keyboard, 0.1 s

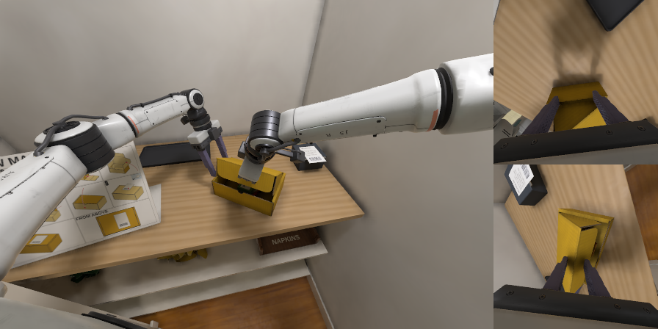R 10 370 392, -10 85 52, -37 45 -81, 41. L -106 434 489, 26 96 -11, 41 0 91, 84. Base. Head 14 41. Camera 1375, 0 66 75, 100 0 0

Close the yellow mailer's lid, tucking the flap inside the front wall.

R> a2 f6 s3 i2 l1 x1
